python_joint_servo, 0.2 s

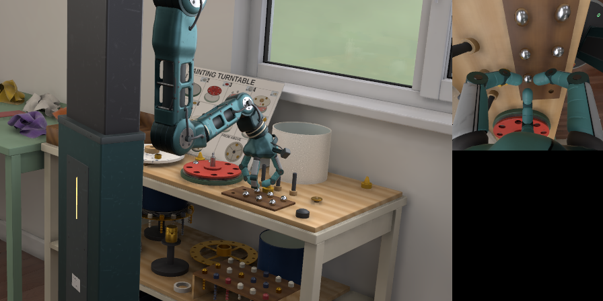R joints -16 -6 113 -24 -74 -143, 392 48 820, 0 0 -100, -94 35 0, 22, tips 0 -19 137, 17 10 137, -17 10 137. Torso joints 719. Base. Camera -869 -1530 1449, 57 78 -25, 82 -57 6
arm.servo_j([-0.287, -0.113, 1.969, -0.411, -1.293, -2.500])
arm.gripper.move(0.022)
arm.move_thumb(0.000, -0.019, 0.137)
arm.move_index(0.017, 0.010, 0.137)
arm.move_middle(-0.017, 0.010, 0.137)
torso.move(0.719)
base.move(0.000, 0.000, 0.000)

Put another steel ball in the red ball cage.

arm.servo_j([-0.288, -0.121, 1.934, -0.412, -1.250, -2.488])
arm.gripper.move(0.011)
arm.move_thumb(0.000, -0.013, 0.137)
arm.move_index(0.012, 0.007, 0.137)
arm.move_middle(-0.012, 0.007, 0.137)
